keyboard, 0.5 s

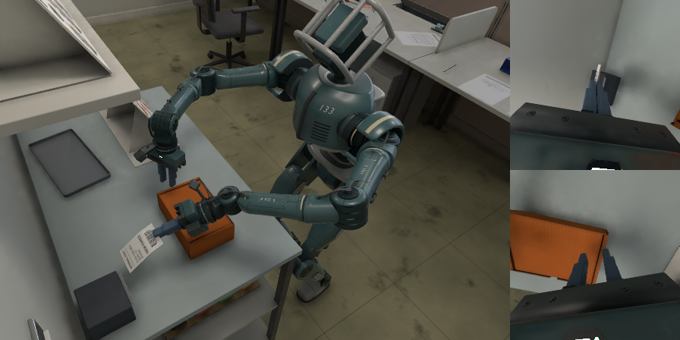R -215 848 811, -3 99 -10, -85 3 53, 27. L -198 814 586, -89 36 -28, 30 93 22, 0. Base. Camera 983, 5 70 72, 100 -7 0

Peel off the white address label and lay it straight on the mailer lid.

L> d51 w108
